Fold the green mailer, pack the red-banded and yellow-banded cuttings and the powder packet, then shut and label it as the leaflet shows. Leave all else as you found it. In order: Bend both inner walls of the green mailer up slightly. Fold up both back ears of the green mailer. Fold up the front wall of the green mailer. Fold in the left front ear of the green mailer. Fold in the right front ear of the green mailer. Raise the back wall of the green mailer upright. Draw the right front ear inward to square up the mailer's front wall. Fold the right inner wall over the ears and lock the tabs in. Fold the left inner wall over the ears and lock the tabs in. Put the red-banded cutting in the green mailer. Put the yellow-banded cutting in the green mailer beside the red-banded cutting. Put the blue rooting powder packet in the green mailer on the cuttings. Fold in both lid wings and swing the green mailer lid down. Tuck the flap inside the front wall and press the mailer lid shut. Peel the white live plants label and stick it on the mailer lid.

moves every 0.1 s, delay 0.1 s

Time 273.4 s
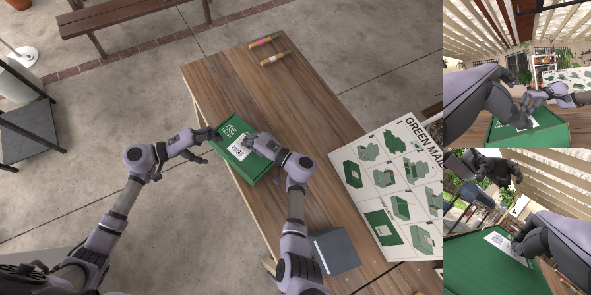C569 R522681325446574541441432544000t516547622i521555627m505549626r488542560l473538554e547647223 L491653309583555497453568443083t515502625i525404625m505404626r489460566l473463559e413649224

hold
hold
R503496498 L509516507
R504488497 L517533514
R505481497t500503499m500499498 L521539516
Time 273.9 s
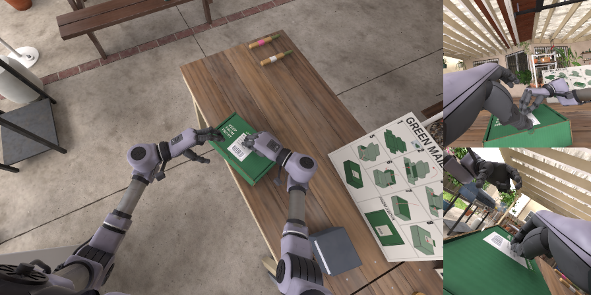C569 R523680325447574541441433545000t516545623i521553626m505547625r488542560l473538554e548647222 L493658311583555497453568443083t515502625i525404625m505404626r489460566l473463559e416650225

R504478496 L519537516
R506476491t500497500i500500499m500506500r500499502l500500501 L516531512
R511474486t499484502i501512500m500518502r500499504l500499503 L514524509
R513472483t499475502i502519500m500522501r500499505l500499505 L512521508
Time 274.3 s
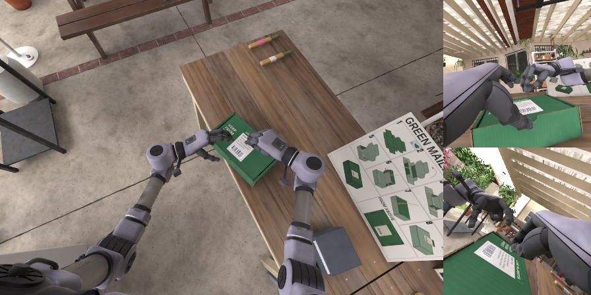C569 R525670322447574541441433545000t516544622i521554626m505550624r488541561l473538555e548649219 L501673317584554496453568443083t515502625i525404625m505404626r489460566l473463559e428652232

R513473483t499491502i501506500m500506501r500499505 L510519508
R513476483t500502500i500497499 L508512507
R514479482t500505500i500495499m500496500 L507505506
R514480482t500498499i500503499m500504499 L506501505
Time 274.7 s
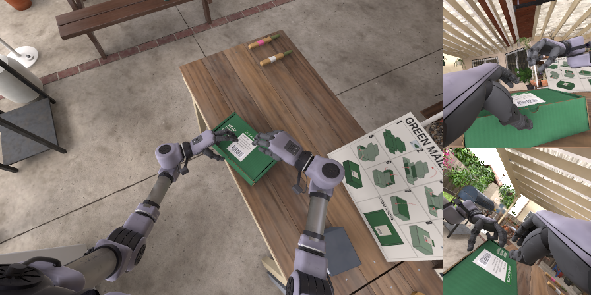C569 R531659314447574541441433545015t515531625i522562626m505561626r489540566l473537559e553650212 L505680320584555496453568443083t515502625i525404625m505404626r489460566l473463559e434652237

R513482483t500500499i500501500m500501500 L506501506
R508489489t500497500i500503500m500503500 L510501510
R502497497t500495500i500504500m500504500 L515500514
Rt500491500i501508500m500509499 L517500516
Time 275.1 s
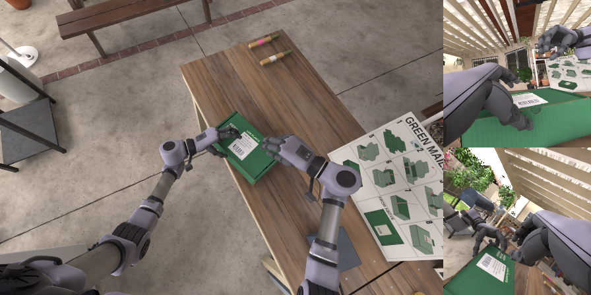C569 R536652308447574541441433545019t515530624i522564625m505564626r489540566l473537559e559650206 L509680324584555496453568443085t516504624i525404625m505404626r489460566l473463559e437652240

Rt500489500i501511500m500511500 L516500515t499498500
Rt500489500i501511500m500511500 L510500509
Rt500488500i501511500m500511500
Rt500488500i501511500m500511500 L500500500
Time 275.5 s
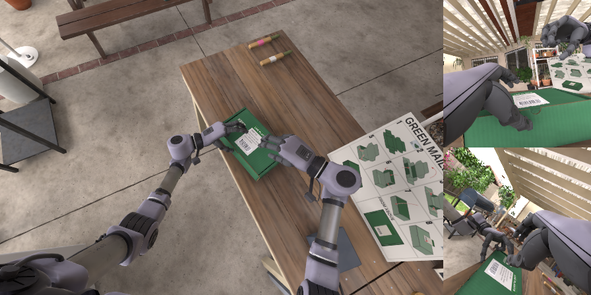C569 R536652308447574541441433545044t515518624i523576625m505577625r489540566l473537559e559650206 L514680329583555496453568443084t515503624i525404625m505404626r489460566l473463559e442650246

Rt500488500i501511500m500511500 Lt500498500
Rt500488500i501512500m500511500
Rt500489500i501511500m500511500
Rt500488500i501511500m500512500
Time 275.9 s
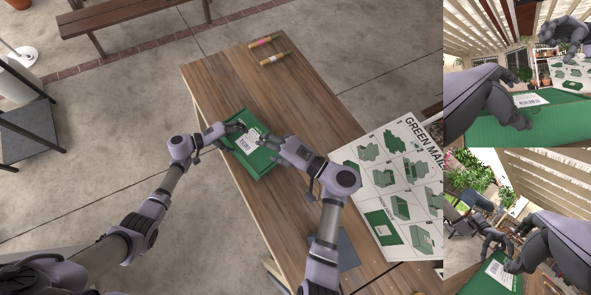C569 R536652308447574541441433545072t515503624i524591626m505590625r489540566l473537559e559650206 L514680329583555496453568443083t515502624i525404625m505404626r489460566l473463559e442650246

Rt500489499i501509500m500512500
Rt501490499i501506500m500511500 L495498496
Ri501506499 L487494490
L481487486t500500501
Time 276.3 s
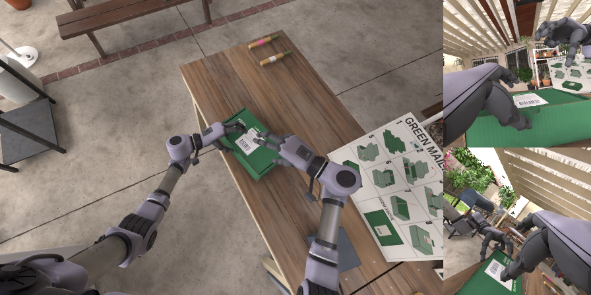C569 R536652308447574541441433545096t515490623i526602625m505605626r489540566l473537559e559650206 L513679327583555497453568443082t515501624i525404625m505404626r489460566l473463559e442650245

L478478486t500501500
L477471488
L477469488
L479470489t500505500i500496500m500496500
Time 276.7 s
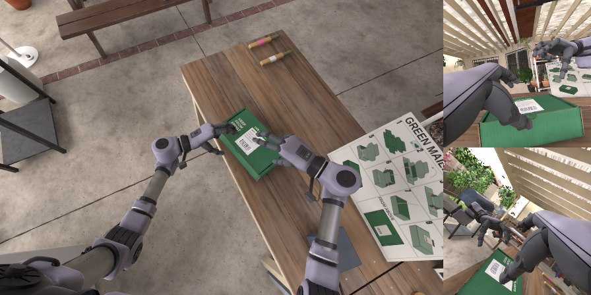C569 R536652308447574541441433545096t515488623i526605624m505606626r489540566l473537559e559650206 L503669322583555497453568443083t515502624i525404625m505404626r489460566l473463559e432652237

L482471492t500508500i500496501m500492500
L485471495t500509499i501491499m500490500
L486471495
L489478496
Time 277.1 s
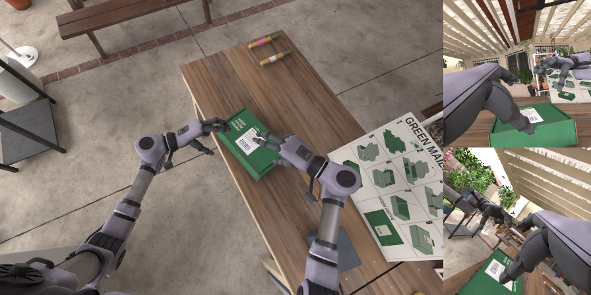C569 R536652308447574541441433545096t515488623i526605624m505606626r489540566l473537559e559650206 L496656318583555497453568443096t515510624i526397625m505395626r489460566l473463559e422651234

L495490498
hold
hold
L500500500
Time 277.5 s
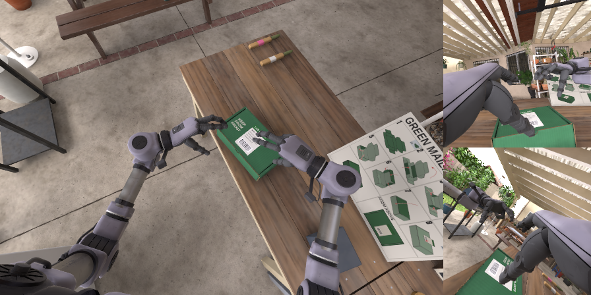C569 R536652308447574541441433545096t515488623i526605624m505606626r489540566l473537559e559650206 L494652317583555497453568443096t515512623i526394624m505394626r489460566l473463559e417650233

hold
hold
hold
hold
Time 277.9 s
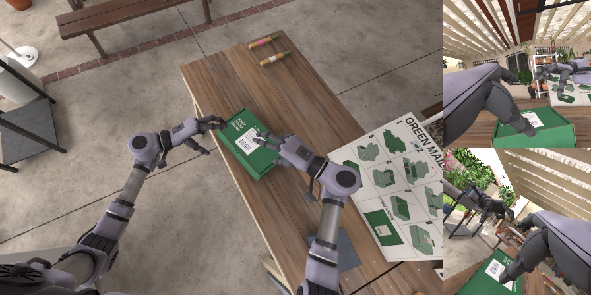C569 R536652308447574541441433545096t515488623i526605624m505606626r489540566l473537559e559650206 L493652317583555497453568443096t515512623i526394624m505394626r489460566l473463559e417650233

hold
hold
hold
hold
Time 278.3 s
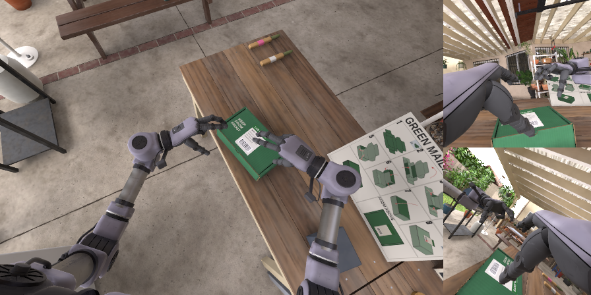C569 R536652308447574541441433545096t515488623i526605624m505606626r489540566l473537559e559650206 L493652317583555497453568443096t515512623i526394624m505394626r489460566l473463559e417650233

done
